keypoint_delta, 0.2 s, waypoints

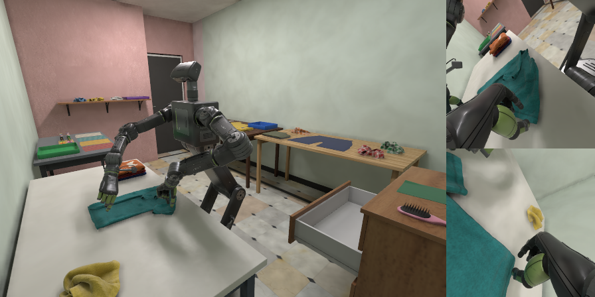R -537 514 882, -34 92 -20, 53 1 -85, 13, tips 15 27 124, 15 66 125, 7 44 74, -10 40 66, -21 39 59. L -268 534 941, -4 100 -4, 63 0 -78, 13, tips 15 -27 124, 15 -66 126, 6 -44 75, -10 -40 66, -21 -39 60. Base. Camera 1370, -1 27 96, 100 2 0

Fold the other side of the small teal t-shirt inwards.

R492519490497497488494497497t500500500i500500500m500500499r500500500l500500499 L501508505492500499501500495t500500500i500500500m500500500r500500500l500500500 B500500500
